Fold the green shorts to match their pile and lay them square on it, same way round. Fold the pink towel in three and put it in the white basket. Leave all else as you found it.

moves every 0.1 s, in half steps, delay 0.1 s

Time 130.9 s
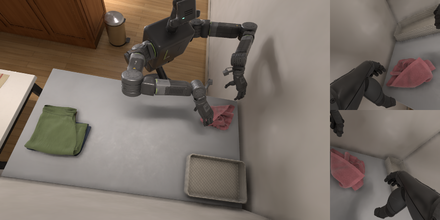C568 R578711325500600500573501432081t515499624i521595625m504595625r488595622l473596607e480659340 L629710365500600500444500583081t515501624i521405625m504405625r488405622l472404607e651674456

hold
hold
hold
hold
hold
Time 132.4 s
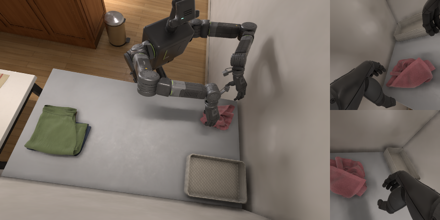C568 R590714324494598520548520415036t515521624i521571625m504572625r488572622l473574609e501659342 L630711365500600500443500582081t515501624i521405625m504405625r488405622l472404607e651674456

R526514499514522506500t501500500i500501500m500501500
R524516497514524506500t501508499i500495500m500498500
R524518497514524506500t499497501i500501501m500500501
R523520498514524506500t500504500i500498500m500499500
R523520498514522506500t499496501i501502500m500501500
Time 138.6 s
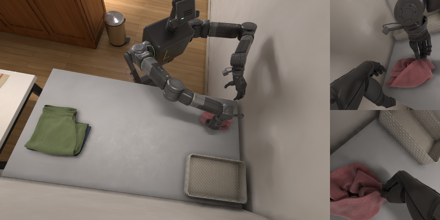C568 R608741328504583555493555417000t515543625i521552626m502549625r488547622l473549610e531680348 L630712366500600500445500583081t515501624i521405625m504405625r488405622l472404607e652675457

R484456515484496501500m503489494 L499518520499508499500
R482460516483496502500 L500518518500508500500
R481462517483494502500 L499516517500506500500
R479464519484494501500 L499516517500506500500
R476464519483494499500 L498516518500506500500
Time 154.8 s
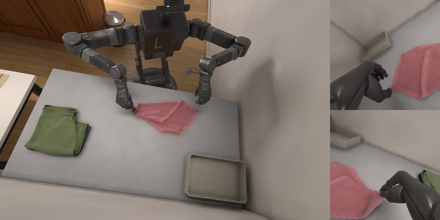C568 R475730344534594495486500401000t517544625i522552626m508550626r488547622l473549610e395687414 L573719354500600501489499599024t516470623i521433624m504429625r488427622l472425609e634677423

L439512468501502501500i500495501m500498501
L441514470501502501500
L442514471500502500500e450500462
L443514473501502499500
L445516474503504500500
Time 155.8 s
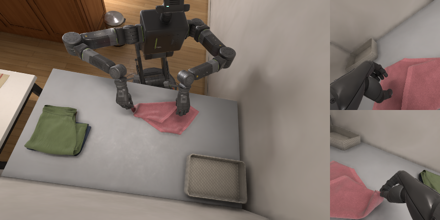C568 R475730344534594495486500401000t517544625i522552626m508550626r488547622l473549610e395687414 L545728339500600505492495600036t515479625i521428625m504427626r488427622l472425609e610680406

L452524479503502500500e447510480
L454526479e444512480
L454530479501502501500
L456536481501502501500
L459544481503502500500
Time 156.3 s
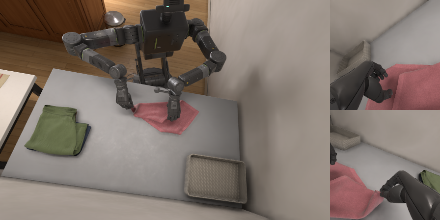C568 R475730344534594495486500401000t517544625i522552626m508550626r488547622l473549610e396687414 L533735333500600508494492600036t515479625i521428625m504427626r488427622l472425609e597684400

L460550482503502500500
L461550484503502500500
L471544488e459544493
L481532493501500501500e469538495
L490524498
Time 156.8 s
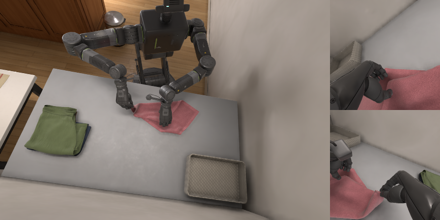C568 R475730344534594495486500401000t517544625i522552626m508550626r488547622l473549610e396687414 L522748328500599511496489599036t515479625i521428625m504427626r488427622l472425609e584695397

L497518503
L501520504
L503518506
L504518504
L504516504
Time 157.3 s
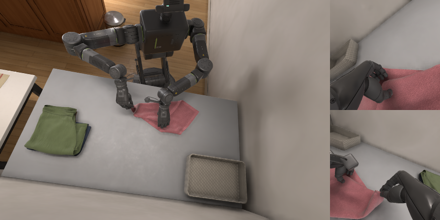C568 R476730344534594495486500401000t517544625i522552626m508550626r488547622l473549610e396687414 L521753328499599512496488599036t515479625i521428625m504427626r488427622l472425609e583698397

L501510504
hold
hold
hold
L501498504501500499500t500494500i500505500m500506500r500505500l500505500
L503498506504500499500
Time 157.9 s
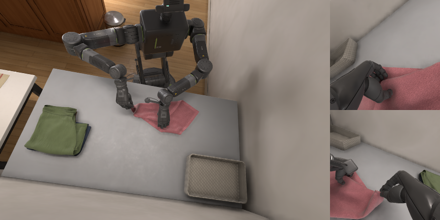C568 R475730344534594495486500401000t517544625i522552626m508550626r488547622l473549610e396687414 L521755329499599512496488599036t515479625i521428625m504427626r488427622l472425609e583699397

L501498507506500500500t500494500i500505500m500506500r500505500l500505500
L501498507506500500500t500495500i500505500m500506500r500506500l500505500
L501498507506502500500t500495500i500505500m500506500l500505500
L501498507506502500500t500495500i500505500m500506500r500506500l500505500
L501500507506500500500t500494500i500505500m500506500r500506500l500505500
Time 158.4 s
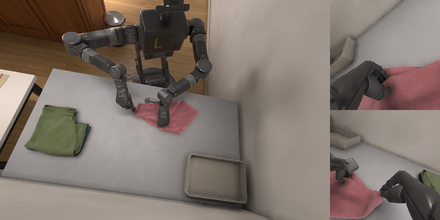C568 R475730344534594495486500401000t517544625i522552626m508550626r488547622l473549610e396687414 L521755330500599516496484599020t515471625i521436626m504437626r488436622l472433609e583699397

L501500507506500500500t499494500i500506500m500506500r500506500l500505500
L502498509506500500500t500494500i500506500m500506500r500506500l500505500
L502498509506500500500t500493499i500507499m500506499r500506500l500505500
L501500507506500500500t500492499i500507499m500507499r500506500l500505500
L501500507506500500500t500493499i500507499m500507499r500506500l501505500
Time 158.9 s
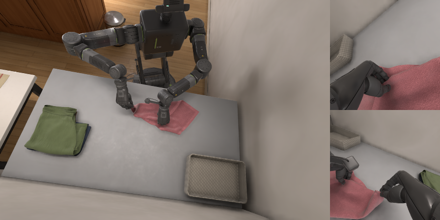C568 R475730344534594495486500401000t517544625i522552626m508550626r488547622l473549610e396687414 L521756331499598522496478598006t515465625i521443626m504446626r488446622l472442609e582699397

Lt500496499m500507499r500506499l501505500
L501498504503500500500t501485496i499508498m501505498l500506500
Lt503469488i498515494m501508495l500505500
Lt506456478i498522489m501512492
Lt507454475i498525488m501514492
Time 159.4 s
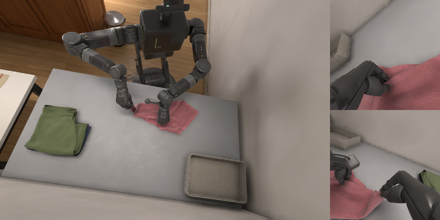C568 R475730344534594495486500401000t517544625i522552626m508550626r488547622l473549610e396687414 L521756332499597524496476597003t514464626i521445627m504448627r488453621l472450609e581699397

hold
hold
hold
hold
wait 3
L503490506497500500500
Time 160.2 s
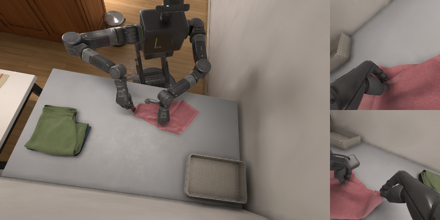C568 R475730344534594495486500401000t517544625i522552626m508550626r488547622l473549610e396687414 L521756332499597524497476597001t515462625i521445626m508447627r488453621l472451609e581699397

L502478509494500500500
L507462510490502501500
L506452513487502501500
L511448515487502501500e532468503
L512448516489504502500
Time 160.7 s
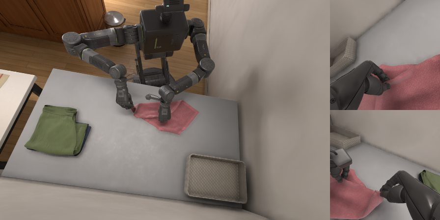C568 R476730344534594495486500401000t517544625i522552626m508550626r488547622l473549610e396687414 L522748334500599517497483598001t515462625i521445626m508447627r488453621l472451609e586696397

L517450517490504504500
L519450518490504504500
L522452518490504504500
L523452520488504505500
L526454520488504505500
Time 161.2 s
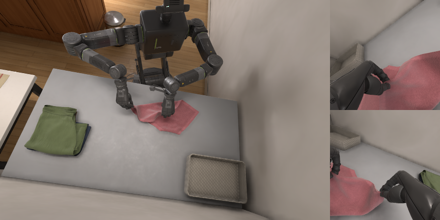C568 R475730344534594495486500401000t517544625i522552626m508550626r488547622l473549610e395687414 L527735338497600507501493600001t515462625i521445626m508447627r488453621l472451609e598689400

L529456520490504504500
L526464517491504502500
L520474514e528484513
L512486508497502500500
hold
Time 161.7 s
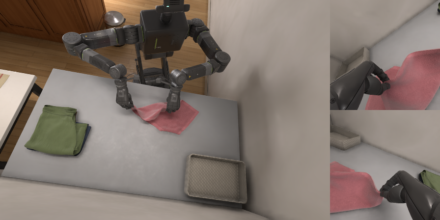C568 R476730344534594495486500401000t517544625i522552626m508550626r488547622l473549610e395687414 L532728341495600500504500600001t515462625i521445626m508447627r488453621l472451609e606685403

hold
hold
hold
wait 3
R511484498497494503500 L514488506497496503500
R523470493494488505500 L528476513494492505500
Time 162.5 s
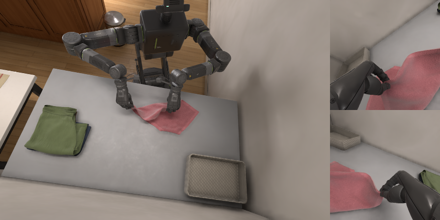C568 R475730344534594495486500401000t517544625i522552626m508550626r488547622l473549610e396687414 L532728341495600500505500600001t515462625i521445626m508447627r488453621l472451609e606685403

R536450486491482508500 L546462518490488507500
R545438484490478509500 L556452520487486506500
R549430486485474511500e524458473 L558446523487484506500
R547430490485472511500e525456477 L557444524485484508500
R544428493485472511500 L552444526485484508500
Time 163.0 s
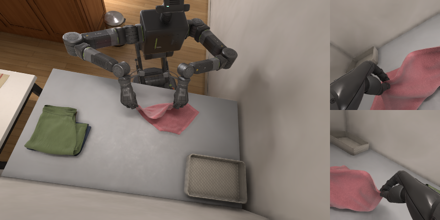C568 R485717340528596492505490401000t517544625i522552626m508550626r488547622l473549610e402677407 L544718345490599489493510599001t515462625i521445626m508446627r488453621l472451609e619682411

R543428494485474511500 L551442524487484506500
R543428494484476509500 L548438524487484506500e538476533
R540428497485478508500 L547440525487486506500e536476535
R540426502484486503500 L542438526484490503500e535474536
R538426509485496498500 L541438528483494499500
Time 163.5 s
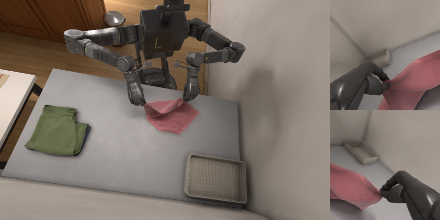C568 R494701338523596486525480405000t517544625i522552626m507550626r488547622l473549610e406670403 L554705350487596477480520596001t514461625i521445627m508446628r488453621l472451609e627677418

R536424513483502493500 L539434529483496496500
R536424516483504493500e518464500 L538432530485496498500
R536426522483504496500e521458503 L535434530485496498500
R534426523483502496500 L534432529483498496500
R533426524483502493500 L531432526483498496500
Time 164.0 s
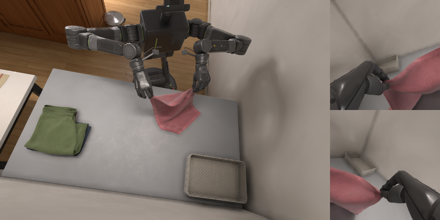C568 R504681341526592471524465410000t517544625i522552626m507550626r488547622l473549610e412660403 L565687357490592461476536590001t514461625i521444627m508446628r488453621l472451609e636671428

R528422523483502493500 L527430524483498496500
R523422520485504495500e519478497 L524430521485496498500
R522422518485504495500e520480495 L520430520485496498500
R520422517482504495500e519482494 L519428518483496496500e506474524
R517422517482502495500e519486491 L517428517483498496500e504474523
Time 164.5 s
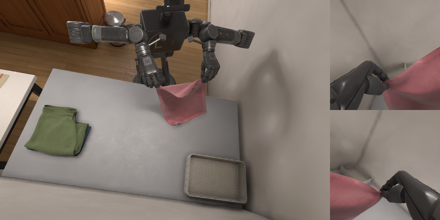C568 R511662345530586458520452415000t517544625i522552626m507550626r488547622l473549610e417654402 L571669361494586449475549584001t514461625i521444627m508446628r488453621l472451609e638666435

R515420516482502495500e519484494 L515426516483498496500e503476521
R513422515485502495500 L513426515483496496500e501480516
R512418513483504493500 L512424513482496498500e498478515
R511420512483504493500e522484494 L511426512482498498500
R508432512485502495500e519490491 L508438509485498498500
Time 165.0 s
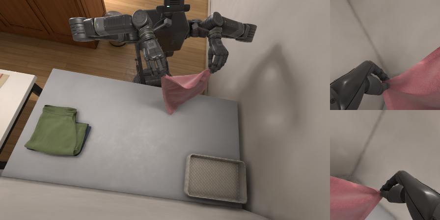C568 R514641348533577446515439422000t517544625i522552626m508550626r488547622l473549610e422649402 L575651364498577436475561575001t514461625i521444627m508446628r488453621l472451609e638660439

R504452507489502497500 L504454507490498498500
R501472504 L501476504
L500488503497500500500
hold
hold
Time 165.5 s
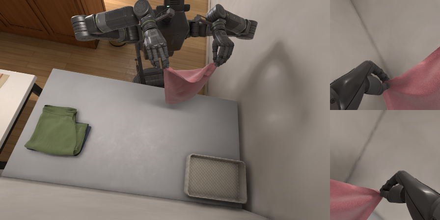C568 R515633349533573441513434426000t517544625i522552626m508550626r488547622l473549610e424647402 L576643365499573432475566571001t514461625i521444627m508446628r488453621l472451609e638658440

hold
hold
hold
R498498504 L498498504
hold
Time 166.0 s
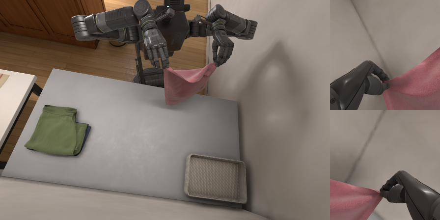C568 R515633349533573441513434426000t517544625i522552626m508550626r488547622l473549610e424647402 L576643365499573432475566571001t514461625i521444627m508446628r488453621l472451609e638658440

hold
hold
hold
hold
hold
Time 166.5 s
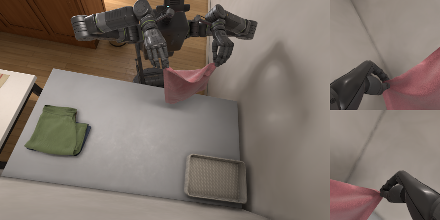C568 R515633349533573441513434426000t517544625i522552626m508550626r488547622l473549610e424647402 L576643365499573432475566571001t514461625i521444627m508446628r488453621l472451609e638658440

hold
hold
hold
hold
hold
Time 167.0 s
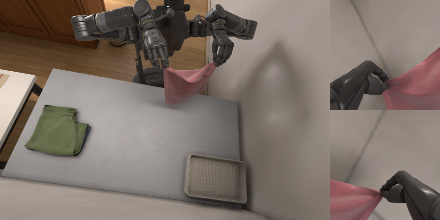C568 R515633349533573441513434426000t517544625i522552626m508550626r488547622l473549610e424647402 L576643365499573432475566571001t514461625i521444627m508446628r488453621l472451609e638658440

hold
hold
hold
hold
hold
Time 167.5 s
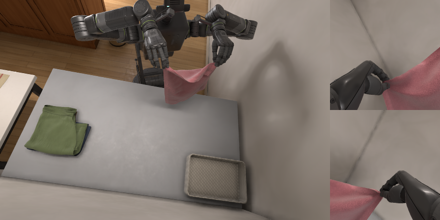C568 R515633349533573441513434426000t517544625i522552626m508550626r488547622l473549610e424647402 L576643365499573432475566571001t514461625i521444627m508446628r488453621l472451609e638658440

hold
hold
hold
hold
hold
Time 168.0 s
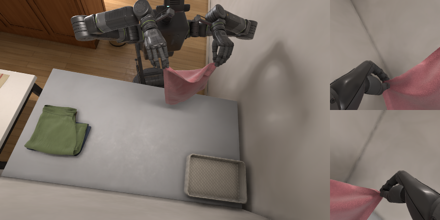C568 R515633349533573441513434426000t517544625i522552626m508550626r488547622l473549610e424647402 L576643365499573432475566571001t514461625i521444627m508446628r488453621l472451609e638658440

hold
hold
hold
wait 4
R495500507 L498504507
R494502511 L498510513
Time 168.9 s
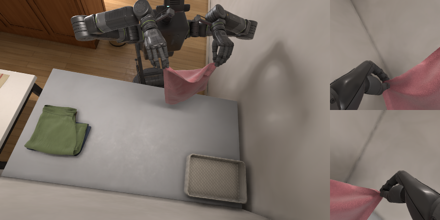C568 R515633349533573441513434426000t517544625i522552626m508550626r488547622l473549610e424648402 L576643365499573432475566571001t514460625i521444627m508446628r488453621l472451609e638658440

R491504516501500501500 L498518518503500500500
R490506519 L497522521
R489508521 L496526522
R489510521500498500500e487514498 L496526522
R488508519503498500500e489516494 L496526522503500500500
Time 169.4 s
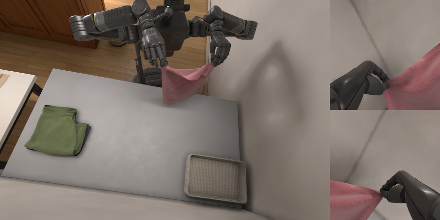C568 R513635352533574441513435425000t517544625i522552626m508550626r488547622l473549610e421649403 L575649369499574432475565571001t514461625i521444627m508446628r488453621l472451609e639660441

R489508521e492514494 L496526522
R489508521 L496528522
R489508521 L496526522501500499500
R489506521501500501500 L496526522503500500500
R489506521 L496524522
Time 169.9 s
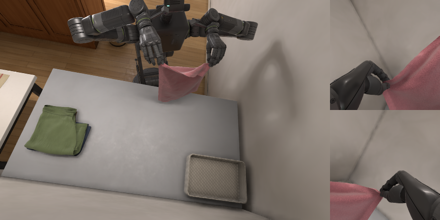C568 R510638357533575443514436425000t517544625i522552626m508550626r488547622l473549610e418652403 L574656374499575434475564573001t514461625i521444627m508446628r488453621l472451609e641662442

R489506518 L498522518
R492504512 L498514513
R497502508 L498508507
L498502504
hold
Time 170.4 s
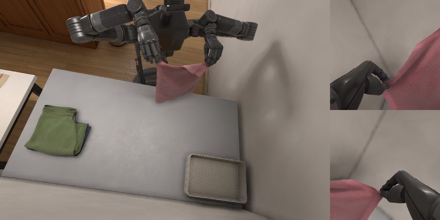C568 R508639360533575443514436424000t517544625i522552626m508550626r488547622l473549610e417653404 L573660377499575434475563573001t514461625i521444627m508446628r488453621l472451609e642663443

hold
hold
hold
hold
hold
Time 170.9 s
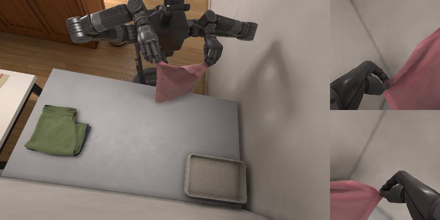C568 R508639360533575443514437424000t517544625i522552626m508550626r488547622l473549610e417653404 L573660377499575434475563573001t514461625i521444627m508446628r488453621l472451609e642663443

hold
hold
hold
hold
hold
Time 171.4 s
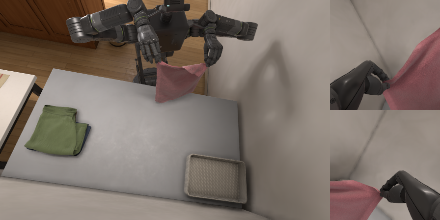C568 R508639360533575443514437424000t517544625i522552626m508550626r488547622l473549610e417653404 L573660377499575434475563573001t514461625i521444627m508446628r488453621l472451609e642663443

hold
hold
hold
hold
hold
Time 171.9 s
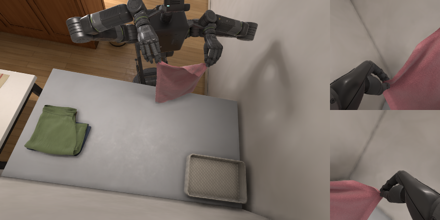C568 R508639360533575443514437424000t517544625i522552626m508550626r488547622l473549610e417653404 L573660377499575434475563573001t514461625i521444627m508446628r488453621l472451609e642663443

hold
hold
R503500492503498500500 L503506492503500500500
R507504481506498500500 L507516481506500500500
R512514465507498502500 L511528464507500502500
R515520454507498502500 L512536454508502500500e503520492
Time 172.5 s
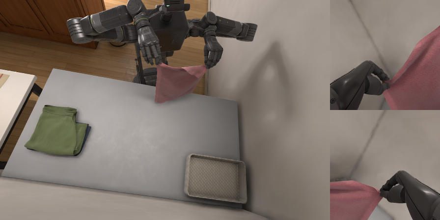C568 R509640357533577446515439423000t517544625i522552626m508550626r488547622l473549610e417653403 L574663374499577436475561575001t514461625i521444627m508446628r488453621l472451609e642664442

R516528448510498502500 L513540448510502502500
R514532450510498502500 L513540448510502502500
R513540451508500503500 L511540450510502502500
R511544450508498503500 L513542451510502502500
R513544451510498502500 L514542453510502502500
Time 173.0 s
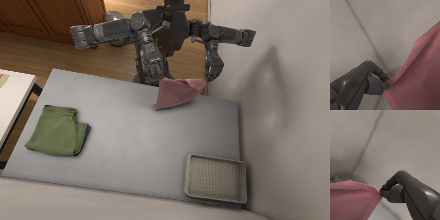C568 R513650343532583453518446418000t517544625i522552626m508550626r488547622l473549610e421657396 L577675360496583444475553581001t514461625i521444627m508446628r488453621l472451609e643671438

R511544452510498502500 L514542453508502500500
R512544454508498503500e514510482 L512542454507502502500e498520489
R511544452508498503500 L512544454508502503500
R512542454508498503500 L512544454510502502500
R512544454508500503500 L512544454510502502500
